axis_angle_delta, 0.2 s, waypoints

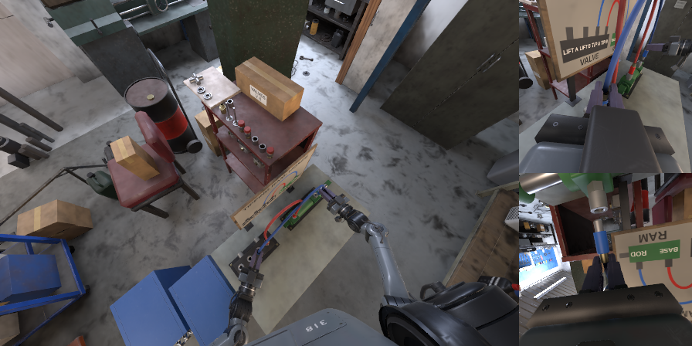R 391 -423 191, 93 22 -29, -24 97 -2, 14. L 225 -18 190, 78 -60 -17, -61 -79 -1, 14. Base. Camera 218 -20 1027, 40 -14 -90, -33 -95 0

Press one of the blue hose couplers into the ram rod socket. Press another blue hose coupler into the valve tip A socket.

right position: 0.5 0.5 -0.7; rotation: 0.74 -0.23 -0.63 1.6; gripper: 0.0
left position: 0.8 -0.1 -0.7; rotation: -0.77 -0.60 0.21 1.2; gripper: 0.0
base: 0.0 0.0 0.1
